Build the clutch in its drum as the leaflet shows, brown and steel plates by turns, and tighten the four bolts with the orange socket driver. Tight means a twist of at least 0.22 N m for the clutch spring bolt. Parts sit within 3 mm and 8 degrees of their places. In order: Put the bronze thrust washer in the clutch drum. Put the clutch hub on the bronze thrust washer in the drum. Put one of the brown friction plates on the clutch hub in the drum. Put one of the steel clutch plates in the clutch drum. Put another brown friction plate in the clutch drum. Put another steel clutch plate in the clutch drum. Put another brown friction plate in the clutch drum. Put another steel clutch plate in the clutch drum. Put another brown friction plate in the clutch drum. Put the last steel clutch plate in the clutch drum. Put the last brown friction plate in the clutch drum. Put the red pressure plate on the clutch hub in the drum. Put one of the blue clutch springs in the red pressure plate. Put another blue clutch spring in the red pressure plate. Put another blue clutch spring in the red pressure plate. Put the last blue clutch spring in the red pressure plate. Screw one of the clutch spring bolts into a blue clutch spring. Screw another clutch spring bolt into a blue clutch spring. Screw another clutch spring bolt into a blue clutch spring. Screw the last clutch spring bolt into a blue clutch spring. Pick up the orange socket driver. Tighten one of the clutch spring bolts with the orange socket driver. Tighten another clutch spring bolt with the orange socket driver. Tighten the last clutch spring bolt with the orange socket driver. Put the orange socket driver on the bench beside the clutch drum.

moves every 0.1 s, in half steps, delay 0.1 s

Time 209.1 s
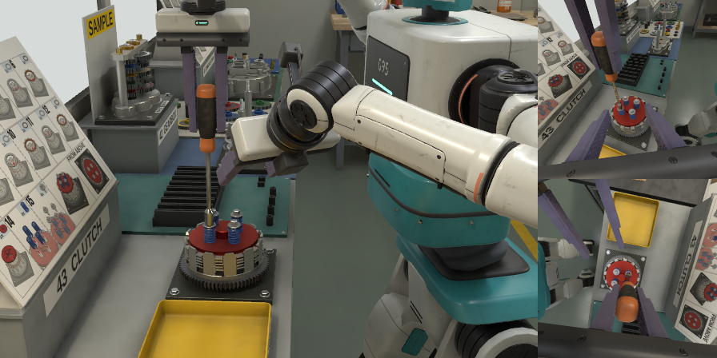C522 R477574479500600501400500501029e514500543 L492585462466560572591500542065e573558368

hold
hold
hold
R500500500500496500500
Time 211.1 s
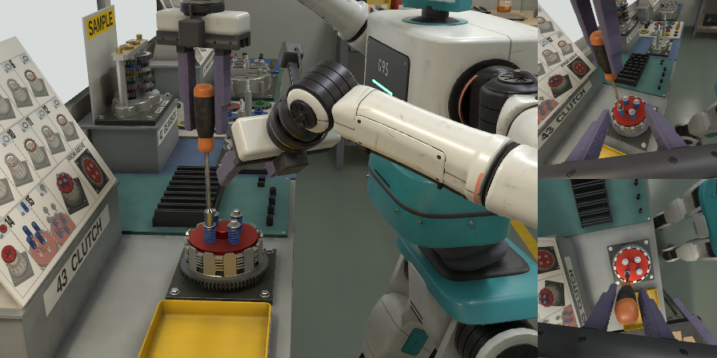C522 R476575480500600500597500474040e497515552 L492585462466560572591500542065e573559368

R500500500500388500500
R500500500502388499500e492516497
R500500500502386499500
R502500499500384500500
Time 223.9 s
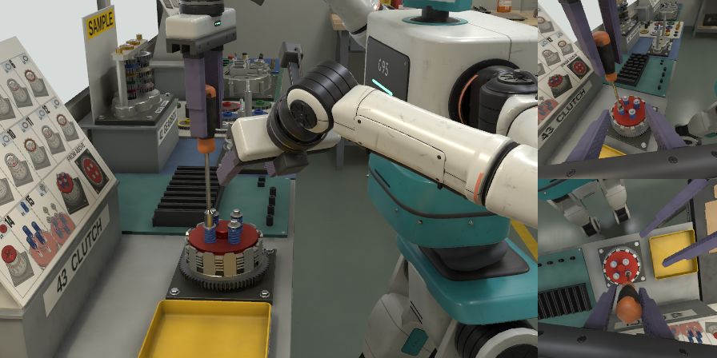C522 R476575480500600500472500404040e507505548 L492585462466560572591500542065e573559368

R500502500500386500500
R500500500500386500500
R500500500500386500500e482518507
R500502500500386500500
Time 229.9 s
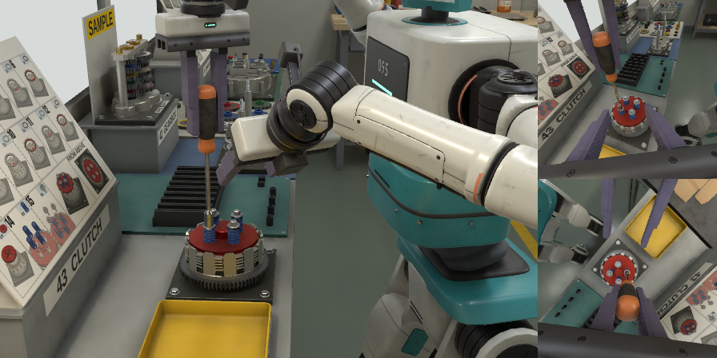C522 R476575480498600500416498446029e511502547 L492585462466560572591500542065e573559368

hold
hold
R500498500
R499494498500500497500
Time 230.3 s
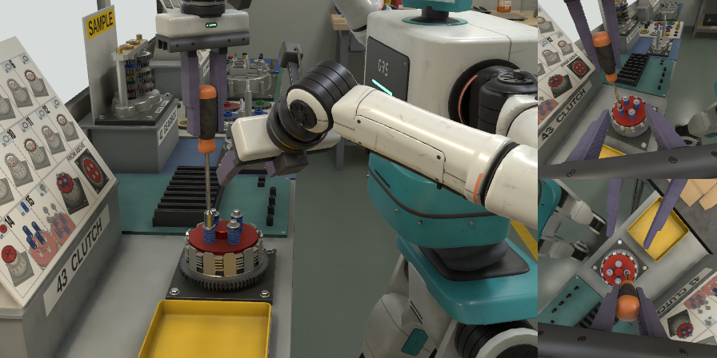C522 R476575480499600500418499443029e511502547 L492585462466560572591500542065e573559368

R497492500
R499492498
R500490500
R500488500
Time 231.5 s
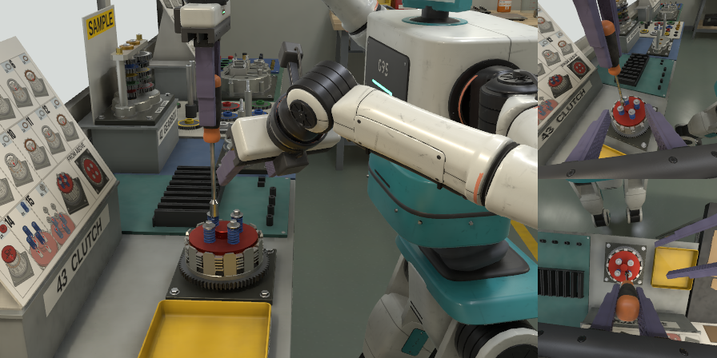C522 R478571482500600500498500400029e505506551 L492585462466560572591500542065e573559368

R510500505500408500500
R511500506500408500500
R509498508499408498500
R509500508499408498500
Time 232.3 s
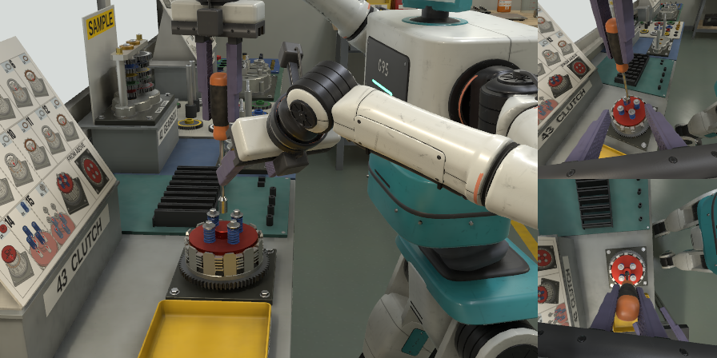C522 R481571484500600500598500482029e498513557 L492585462466560572591500542065e573559368

R511500506500408500500
R508500506500410500500
R508500509500412500500
R509500508502410499500
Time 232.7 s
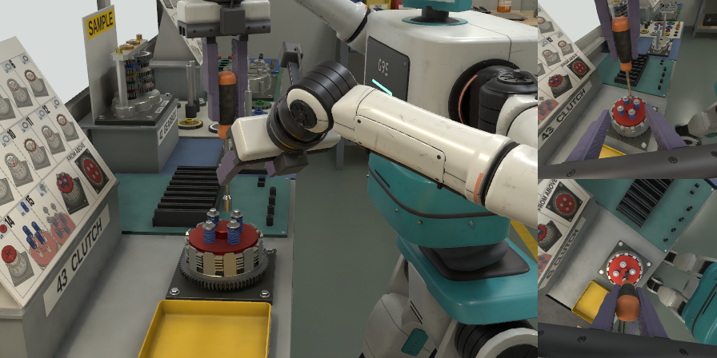C522 R484572486500600500587500549029e495517559 L492585462466560572591500542065e573559368

R509500508502408499500
R507500508500408500500e491516508
R507500508500408500500e492514509
R508500509500408500500e492512507
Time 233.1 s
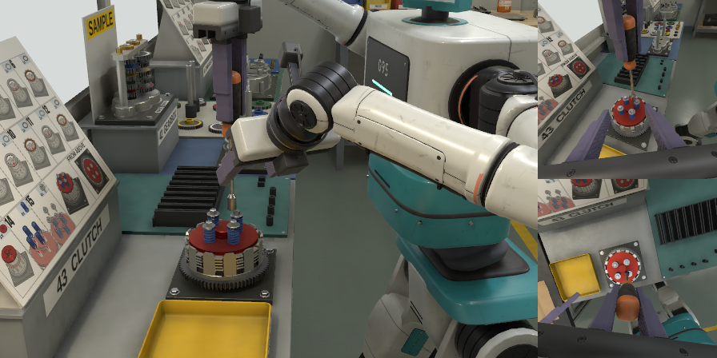C522 R485572488500600500535500594029e493521561 L492585462466560572591500542065e573559368

R508500506502414499500e501498507
R505500503502446499500e504492505
R501500502500482500500
hold
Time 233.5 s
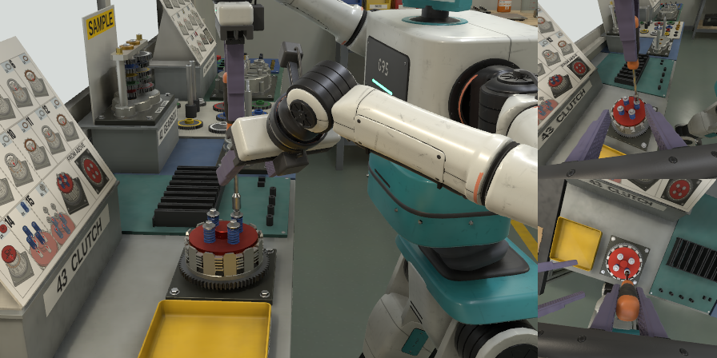C522 R487572489500600500485500599029e492521562 L492585462466560572591500542065e573559368

R500498500500500500500
hold
R500500500
R500504500
R500508500
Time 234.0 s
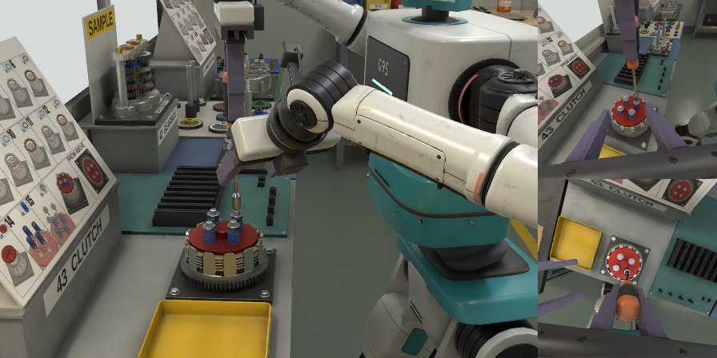C522 R487572489500600500485500599029e492521562 L492585462466560572591500542065e573559368

R500510500
R500512500
R500512500
R500500500
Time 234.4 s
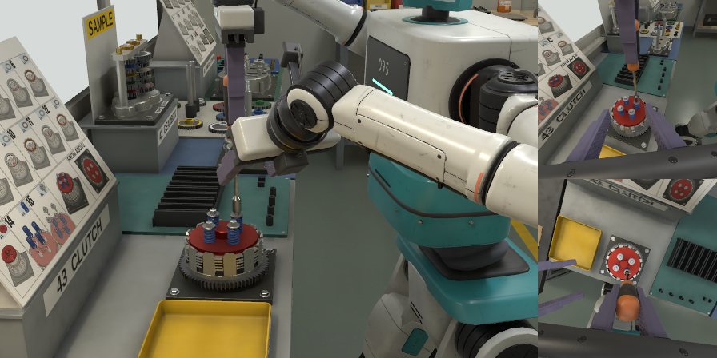C522 R487573489500600500485500599029e492522562 L492585462466560572591500542065e573558368

hold
hold
R500500500
hold
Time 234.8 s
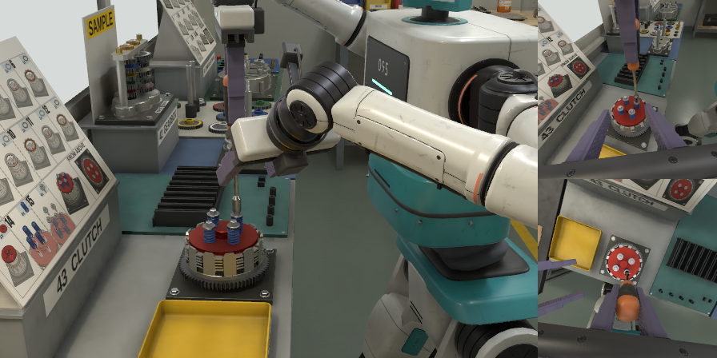C522 R487573489500600500485500599029e492522562 L492585462466560572591500542065e573559368

hold
R500498500
R500494500
R498494501500496500500
R499498498500494500500
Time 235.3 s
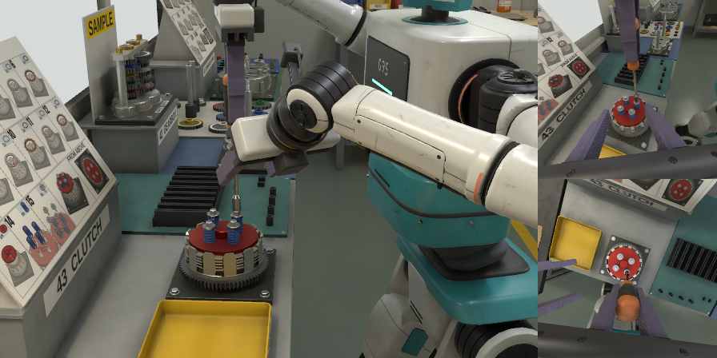C522 R487572489500600500485500599029e492522562 L492585462466560572591500542065e573559368

hold
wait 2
R501500502
R501502502
R500506500
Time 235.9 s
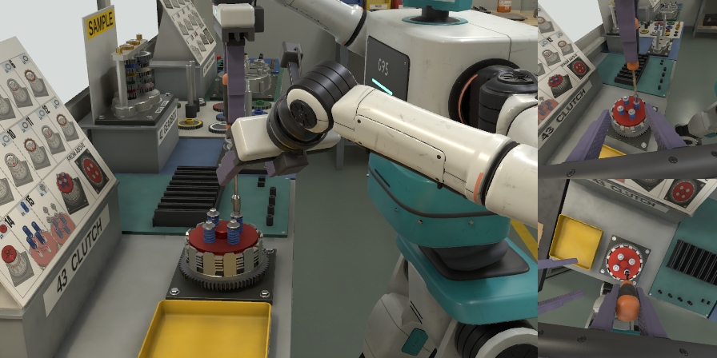C522 R487572489500600500483500598029e492522562 L492585462466560572591500542065e573559368

R500510500
R500510500
R500512500500502500500
R499500498500500500500
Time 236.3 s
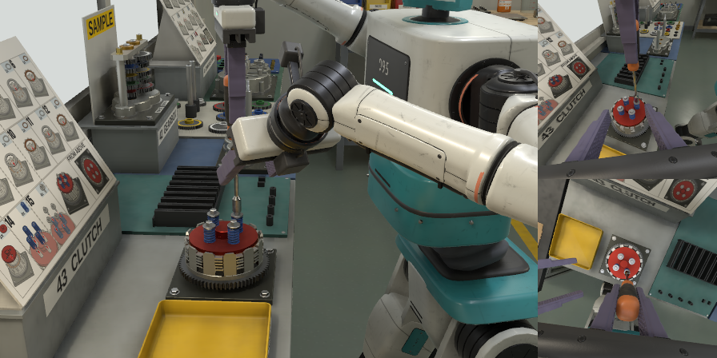C522 R487573489500600500483500598029e492522562 L492585462466560572591500542065e573558368

hold
hold
R500500500
hold
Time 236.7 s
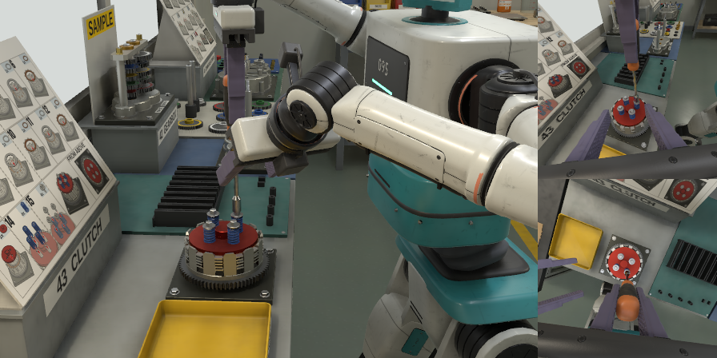C522 R487573489500600500483500598029e492522562 L492585462466560572591500542065e573559368

hold
R498498501
R498494501500502500500
R500494500500512500500
R502498499500522500500
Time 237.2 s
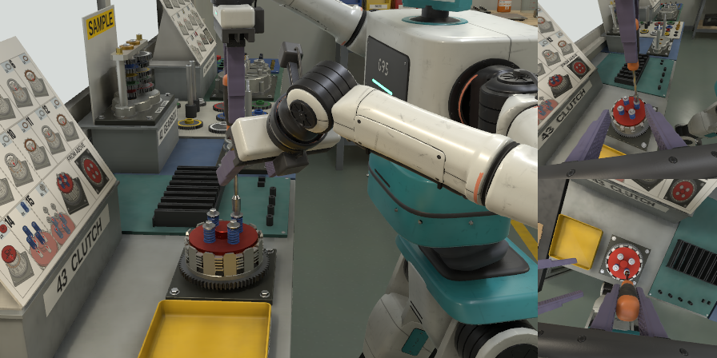C522 R486572489500600500483500599029e492522562 L492585462466560572591500542065e573559368

R500500500498516501500
hold
hold
hold
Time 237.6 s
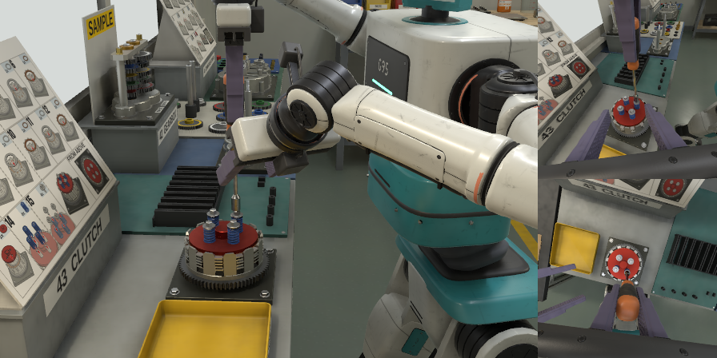C522 R487572489500600499493501600029e492521563 L492585462466560572591500542065e573559368

hold
R501502502
R501506502
R501508502
R500510500
R500512500500502500500
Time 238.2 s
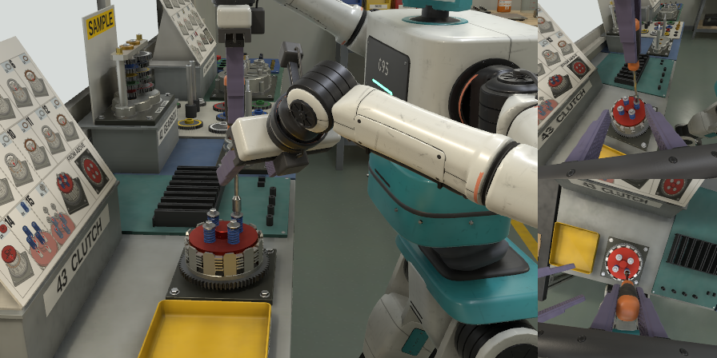C522 R487573489500600499493501600029e492522563 L492585462466560572591500542065e573558368

R500500500500500500500
hold
hold
R500500500
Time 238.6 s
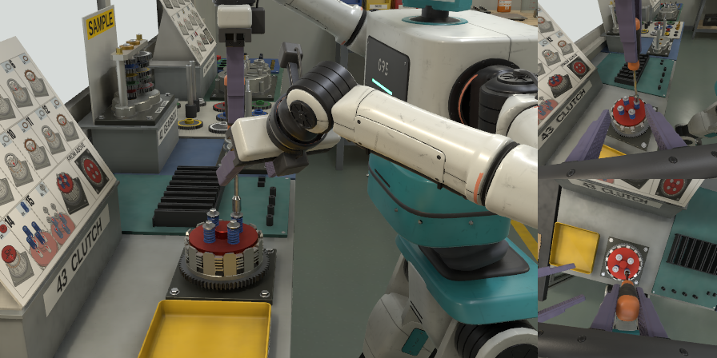C522 R487573489500600499493501600029e492522563 L492585462466560572591500542065e573559368

hold
hold
R500498500
R502496499503496500500
R502494499503474500500
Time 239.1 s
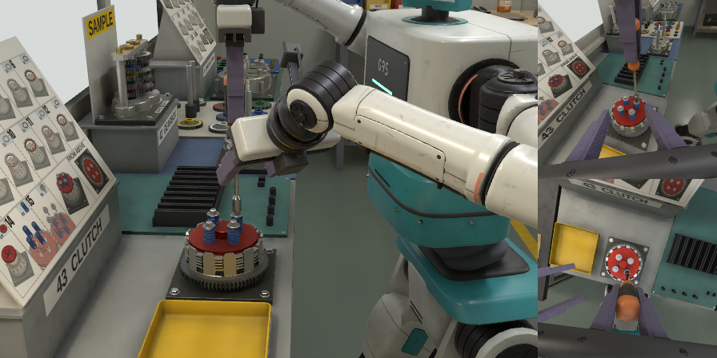C522 R487573489500600500493500600029e492522563 L492585462466560572591500542065e573559368

R499496498500456500500
R497500500499468498500
R498500501500488500500
hold
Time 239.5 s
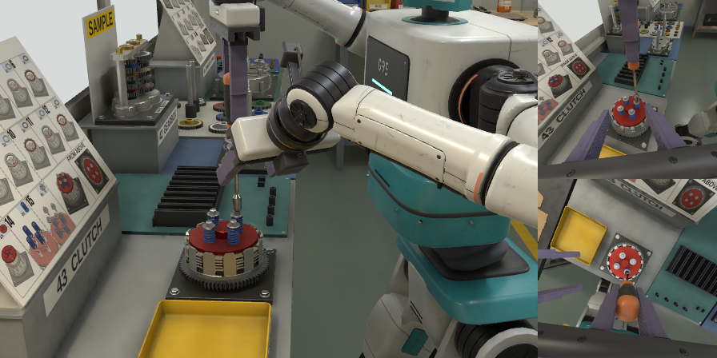C522 R487572489501600500471500596029e491523562 L492585462466560572591500542065e573559368

hold
hold
R500502497
hold
R499502498
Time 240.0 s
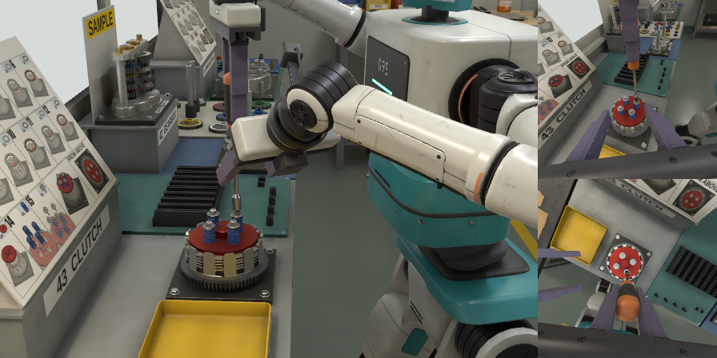C522 R487572489500600500471500596029e491523562 L492585462466560572591500542065e573559368

R500504500
R500506500
R500510500
R500512500500502500500
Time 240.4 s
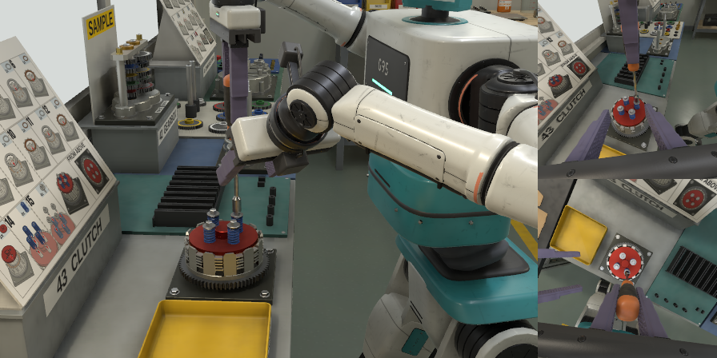C522 R487573489500600500471500596029e491524561 L492585462466560572591500542065e573559368

R500500500500500500500
R499500498
hold
hold
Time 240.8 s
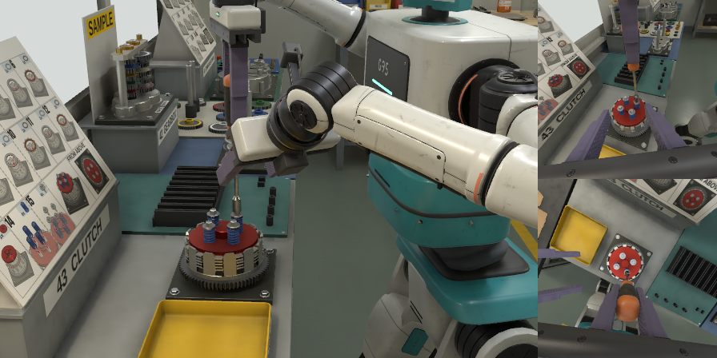C522 R487573489500600501471499596029e491524561 L492585462466560572591500542065e573559368

R500500500
hold
hold
R500496500497500500500
R500494500497504500500
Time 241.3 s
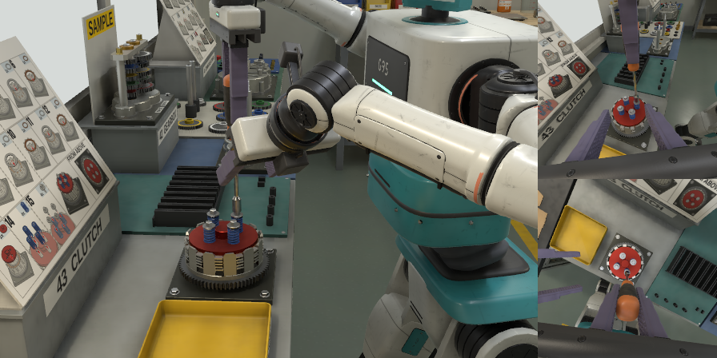C522 R487573489500600501471499596029e491524561 L492585462466560572591500542065e573559368

R500494500497538500500
R500496500500574500500
R500498500500558500500
hold
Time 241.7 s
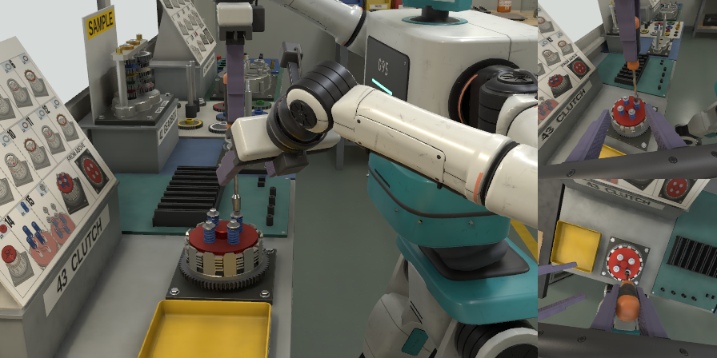C522 R487572489500600499499501600029e492522562 L492585462466560572591500542065e573559368

R500500500
R500500500500500500500
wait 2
R500502503
R500504503
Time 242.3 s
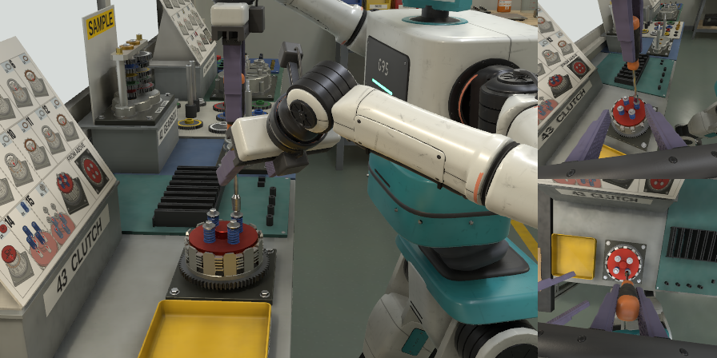C522 R487572489500600499508501600029e492522562 L492585462466560572591500542065e573559368

R500504503
R501504502
R500508500
R500512500
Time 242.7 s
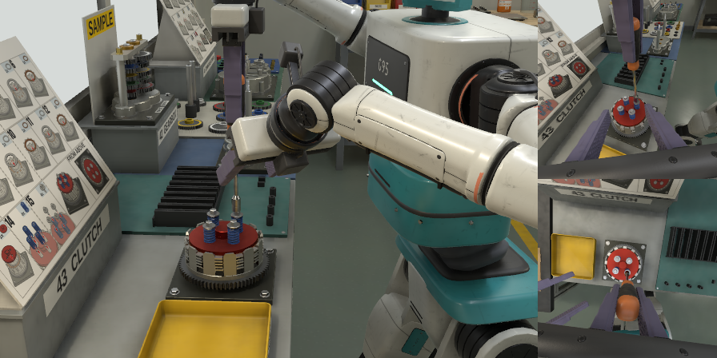C522 R487573489500600499508501600029e492522563 L492585462466560572591500542065e573558368

R500516500502502499500
R500500500500500500500
hold
hold
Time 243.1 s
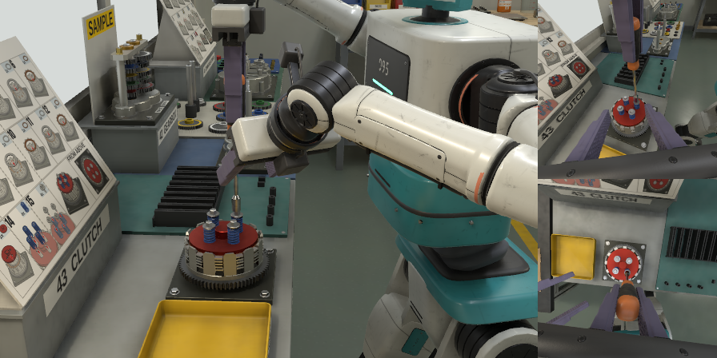C522 R487573489499600499508501600029e492522563 L492585462466560572591500542065e573559368

R500500500
hold
hold
R500498500502500499500
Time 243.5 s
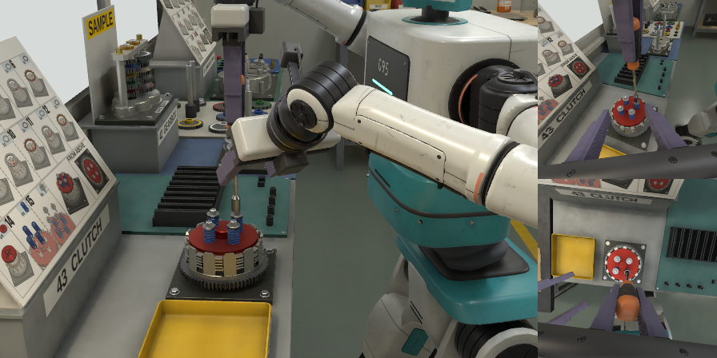C522 R487573489500600499508501600029e492522563 L492585462466560572591500542065e573559368

R500498500503496497500
R500498500503472500500
R500498500500446500500
R500498500500434500500e500500500
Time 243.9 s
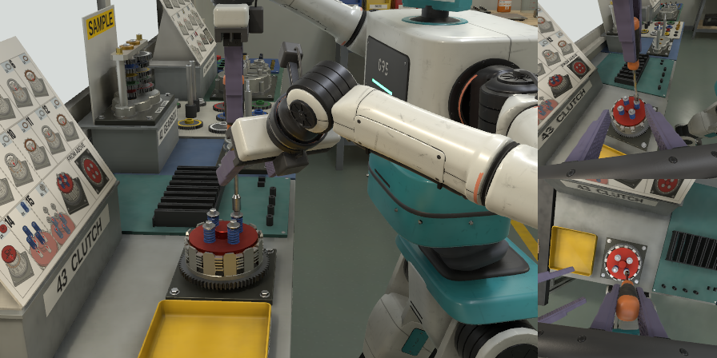C522 R487572489500600500493500600029e492522562 L492585462466560572591500542065e573559368

R498500501500438500500e505490503
R500498500500462500500
R500500500500486500500
R500500500
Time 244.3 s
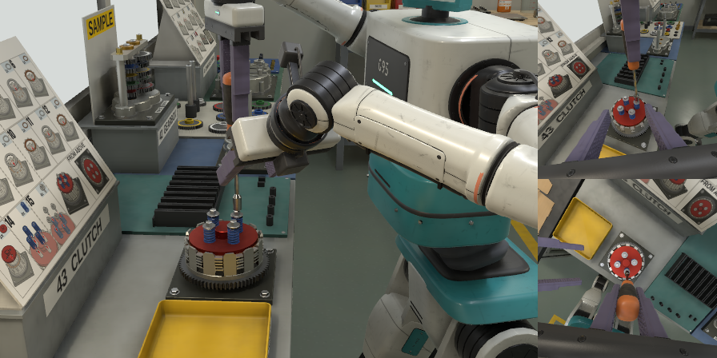C522 R487572489501600500458500591029e492522562 L492585462466560572591500542065e573559368

hold
hold
R499500498
R499502496
hold
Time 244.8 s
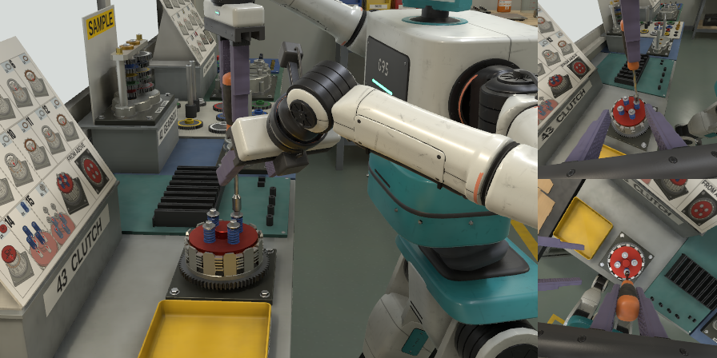C522 R486573489500600500458500591029e492522562 L492585462466560572591500542065e573559368

R500502500
R500506500
R500510500
R500508500500502500500
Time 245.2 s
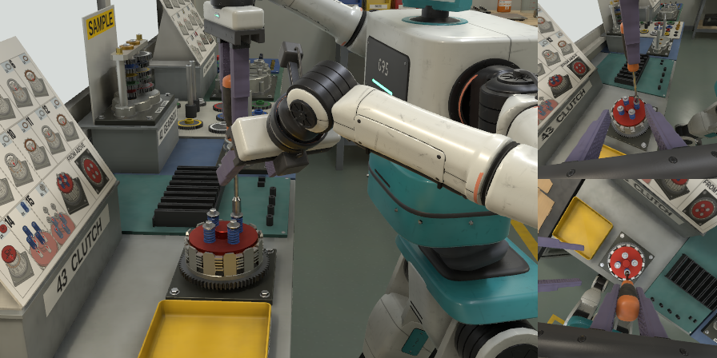C522 R487574489500600501458500591029e492523562 L492585462466560572591500542065e573559368

R500504500500506500500
R500500500500528500500
R500500500500568500500
R500500500500598500500e514474507
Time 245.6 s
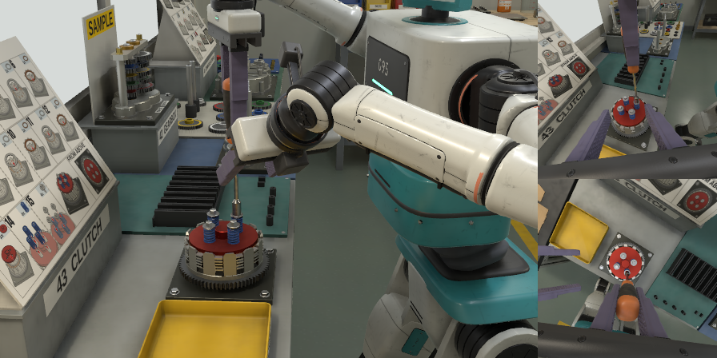C522 R487574489500600501474500596029e492523562 L492585462466560572591500542065e573559368

R500500500498608501500
R500500500498610501500
R500500500500610500500
R499500498500610500500e521468500
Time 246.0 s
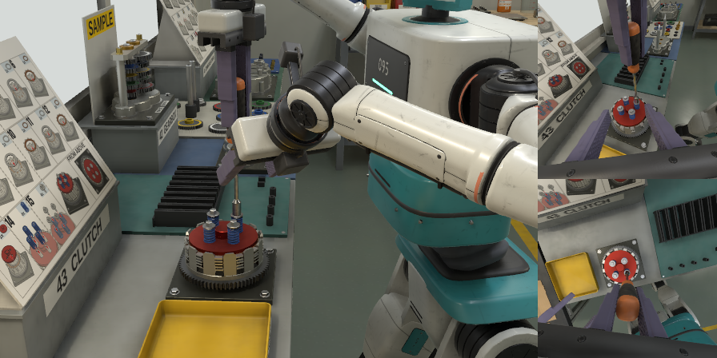C522 R487574489501600500553500585029e494517563 L492585462466560572591500542065e573558368

R502500499501610502500
R502500499501610502500
R500500500501610502500
R500500500500610500500e526470496
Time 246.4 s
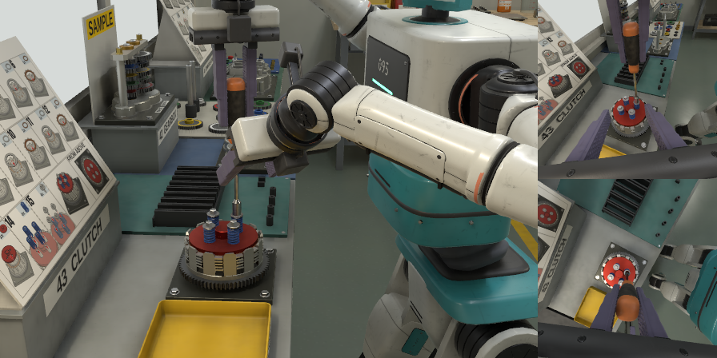C522 R487574489500600500598500517029e499511563 L492585462466560572591500542065e573558368

R500500500500610500500
R500500500500610500500
R500500500500610500500e531468489
R500500500500610500500
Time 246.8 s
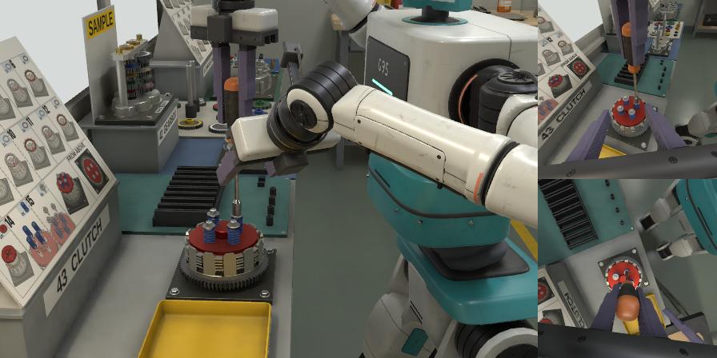C522 R486575489500600499578500438029e504505562 L492585462466560572591500542065e573559368

R500500500500610500500
R500500500500610500500e535472483
R500500500500610500500
R500500500500610500500
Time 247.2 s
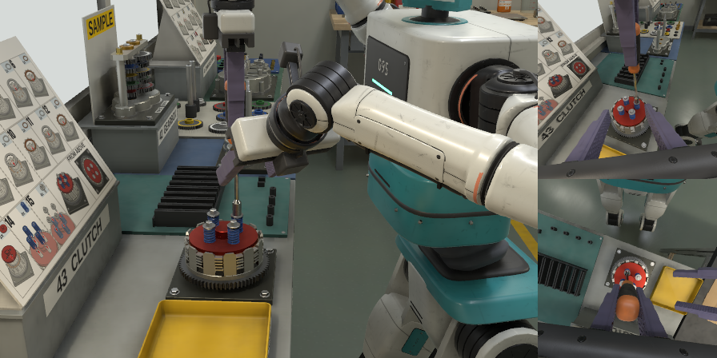C522 R486575489499600499506499400029e512498559 L492585462466560572591500542065e573559368

R500500500500610500500
R500500500500608500500e515490487
R500500500500608500500e500500497
R500500500500600500500e497502500
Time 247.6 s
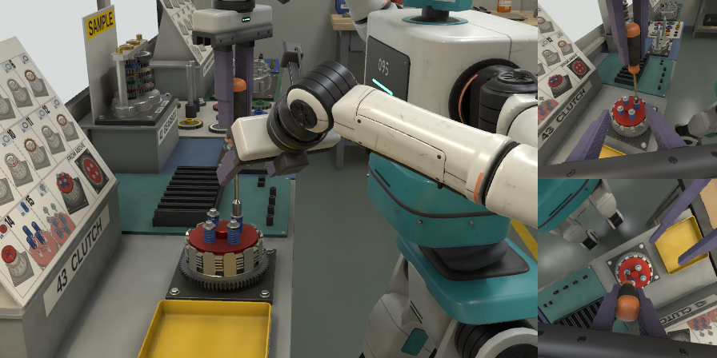C522 R486575489499600500430499429029e518494556 L492585462466560572591500542065e573559368

R500500500499582498500
R500500500500558500500
R500500500500534500500
R500500500499518498511
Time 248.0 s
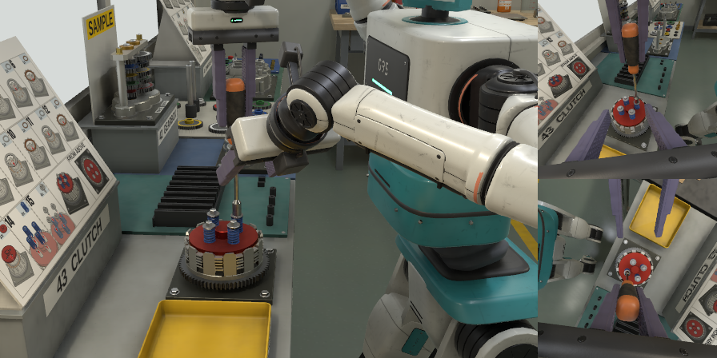C522 R486575489499600501403499476029e519493555 L492585462466560572591500542065e573559368

R500500500499508498500
hold
R502500499500500500500
hold
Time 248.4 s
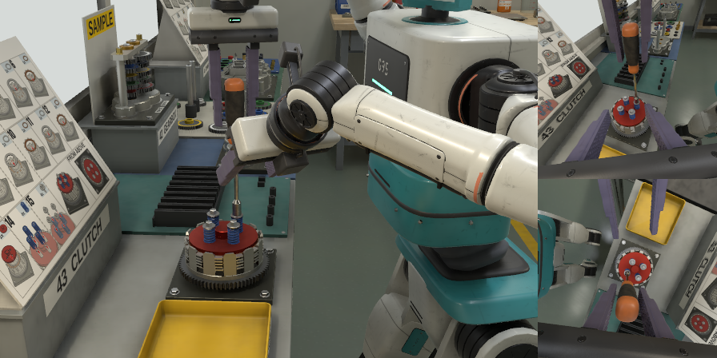C522 R486575489500600500402500482040e520493554 L492585462466560572591500542065e573559368

hold
R500500500500478500500
R500500500500432500500
R501500502500398500500
R500500503500388500500
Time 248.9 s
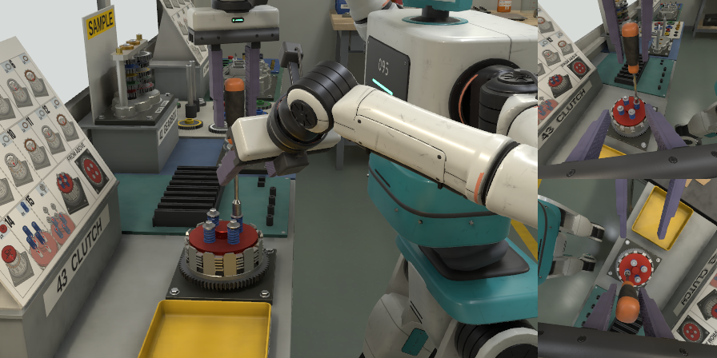C522 R486575489500600500409500459040e518494556 L492585462466560572591500542065e573559368

R500500500500386500500
R500500500500386500500e466526513
R500500500500386500500
R500500500500386500500
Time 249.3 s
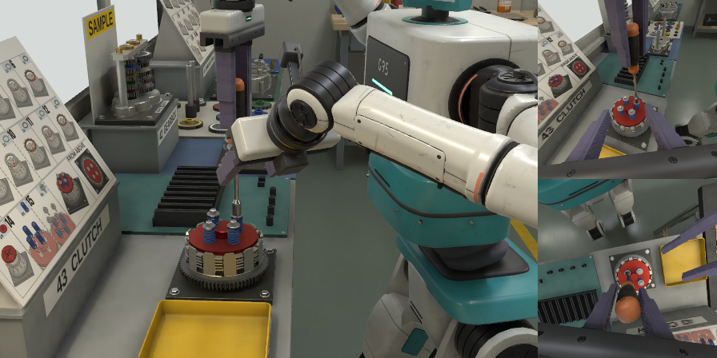C522 R486574489500600500472500404040e509500560 L492585462466560572591500542065e573559368

R500500500500386500500
R500500500500386500500
R500500500500388500500e476528505
R500500500500388500500
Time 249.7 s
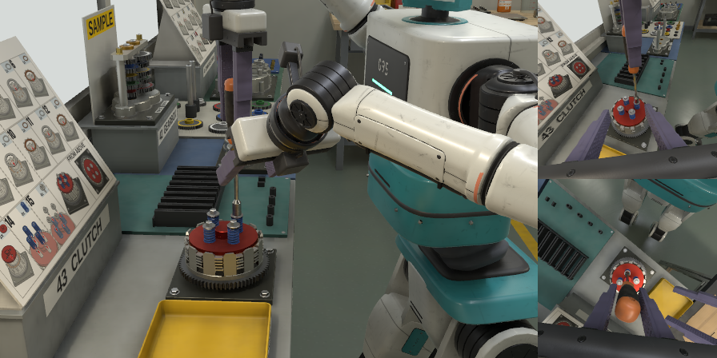C522 R487574489500600500556500417040e502507563 L492585462466560572591500542065e573558368

R500500500500386500500
R500502500500386500500
R500502500500386500500e482526497
R500500500500386500500
